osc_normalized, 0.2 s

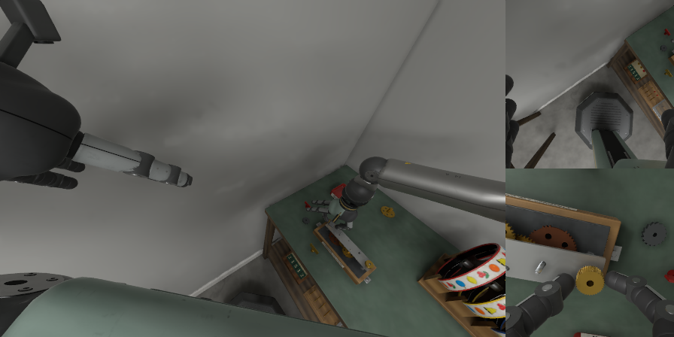R 474 -262 98, 0 0 -100, 56 83 0, 26, tips 0 -23 145, 23 102 129, 0 21 147, -23 103 128. L 244 195 593, 42 0 -91, 0 -100 0, 126, tips 0 76 145, 23 -74 147, 0 -74 147, -23 -74 147. Base. Camera 131 12 751, 66 10 -74, 15 -99 0

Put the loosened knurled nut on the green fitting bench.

[-0.002, 0.000, -0.002, 0.000, 0.003, -0.018, 0.89, 0.000, 0.027, 0.000, 0.000, 0.000, 0.000, 0.000, -0.026, 0.000, 0.000, 0.000, 0.000, 0.000, 0.000, 0.000, 0.000, 0.000, 0.000, -1.00, 0.000, 0.000, 0.000, 0.000, 0.000, 0.000, 0.000, 0.000, 0.000, 0.000, 0.000, 0.000, 0.000, 0.000, 0.000]
